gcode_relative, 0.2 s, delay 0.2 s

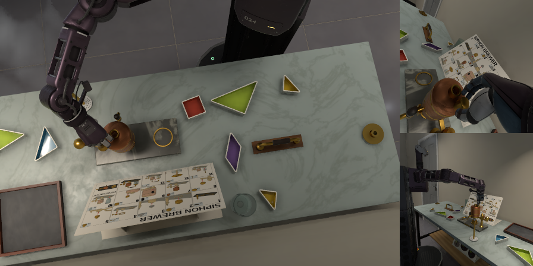R 566 -321 224, 1 0 -100, 43 90 0, 27, tips 13 19 104, 20 59 105, 5 59 105, -8 33 55, -18 32 50. Base. Camera 632 10 1266, -16 -6 -98, -36 93 0

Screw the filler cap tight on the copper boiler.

G91 G1 X0.4 Y0.0 Z0.1 A0.0 B0.0 C0.0 S17.5
M100 (thumb) 0.0 2.0 0.0
M100 (index) 0.0 -2.0 0.0
M100 (middle) 0.0 -2.0 0.0
